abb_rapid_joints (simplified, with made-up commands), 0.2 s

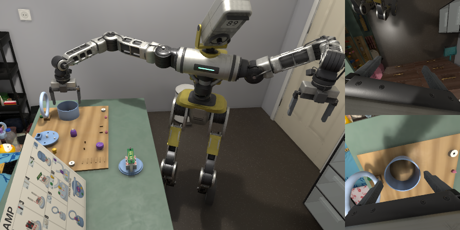R joints 70 103 -84 75 -82 78 -55, 245 -670 94, 0 0 -100, -45 89 0, 110. L joints -3 123 16 100 124 -95 17, 357 401 333, 0 0 -100, 0 100 0, 110. Torso joints 349. Base. Camera 1208 40 798, -82 -13 -56, -22 97 9
T_ROB_R: MoveAbsJ [69.6,102.8,-84.1,74.7,-81.8,77.7,-55.5], v10, fine, tool0;
T_ROB_R: g_MoveTo 110.0;
T_ROB_L: MoveAbsJ [-3.1,122.7,16.0,100.1,124.3,-94.6,17.2], v10, fine, tool0;
T_ROB_L: g_MoveTo 110.0;
Set_torso [348.9];
Set_base [0.0,0.0,0.0];

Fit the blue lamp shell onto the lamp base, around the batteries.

T_ROB_R: MoveAbsJ [69.0,102.3,-85.4,74.2,-81.1,75.9,-55.7], v50, fine, tool0;
Set_base [-0.3,0.0,0.0];
